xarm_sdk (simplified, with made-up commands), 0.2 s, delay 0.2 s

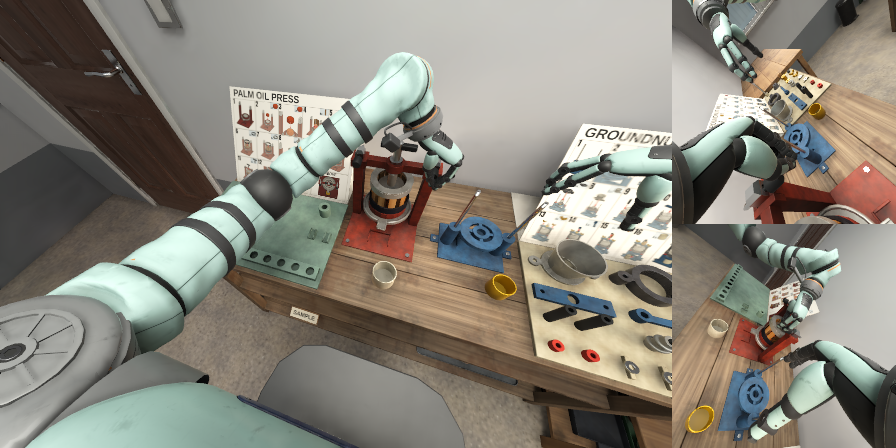R 467 -255 293, -1 0 -100, 50 87 0, 81, tips 13 -10 103, 18 89 104, 3 90 105. L 530 -51 227, 0 0 -100, -1 100 0, 0, tips 12 -38 103, 18 -44 105, 4 -41 105. Base. Head 18 46. Camera 151 23 568, 54 22 -82, 30 -95 -5
right.set_servo_cartesian([466.6, -254.6, 293.1, -179.9, -0.3, 149.9])
right.set_gripper_position(850)
right.move_thumb(12.7, -10.4, 103.3)
right.move_index(17.8, 89.0, 104.3)
right.move_middle(3.4, 89.6, 105.3)
left.set_servo_cartesian([530.1, -50.6, 226.6, 179.9, 0.0, -179.6])
left.set_gripper_position(0)
left.move_thumb(12.2, -37.8, 102.9)
left.move_index(18.5, -44.0, 105.4)
left.move_middle(3.5, -40.8, 105.1)
base.move(0.0, 0.0, 0.0)
head.move(17.9, 46.0)

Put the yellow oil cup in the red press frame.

right.set_servo_cartesian([466.2, -254.8, 293.2, -179.9, -0.3, 149.9])
right.move_thumb(12.6, -10.3, 103.3)
left.set_servo_cartesian([514.4, -50.1, 225.9, 179.9, -0.1, -179.6])
left.move_thumb(12.7, -37.7, 102.8)
left.move_index(18.7, -42.9, 105.3)
left.move_middle(3.6, -40.5, 104.8)
base.move(-0.2, 0.0, 0.0)
head.move(17.8, 46.0)
